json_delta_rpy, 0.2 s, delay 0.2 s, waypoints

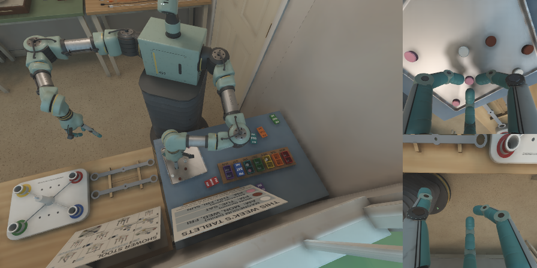R 443 -367 99, 0 0 -100, 1 -100 0, 62, tips 0 -85 146, 13 8 147, -14 8 147. L 442 107 12, 0 0 -100, 89 45 0, 24, tips 0 20 132, 17 -10 132, -17 -10 132. Base. Camera 759 252 959, -47 -4 -88, -22 97 7

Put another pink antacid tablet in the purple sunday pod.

{"right": {"position": {"x": 0.1, "y": -0.3, "z": -0.1}, "rotation": {"roll": -0.4, "pitch": 0.1, "yaw": 0.1}, "grip": 0.43, "thumb": {"thumb_x": 0.0, "thumb_y": 0.7, "thumb_z": 0.1}, "index": {"index_x": -0.2, "index_y": -0.2, "index_z": -0.1}, "middle": {"middle_x": 0.1, "middle_y": -0.1, "middle_z": 0.0}}, "left": {"position": {"x": -1.0, "y": 0.3, "z": -10.2}, "thumb": {"thumb_x": 0.0, "thumb_y": -0.6, "thumb_z": -0.8}, "index": {"index_x": 0.3, "index_y": -0.1, "index_z": 0.1}, "middle": {"middle_x": -0.3, "middle_y": -0.1, "middle_z": 0.2}}, "base": {"forward": 0.3, "left": 0.2, "turn_left": 0.0}}
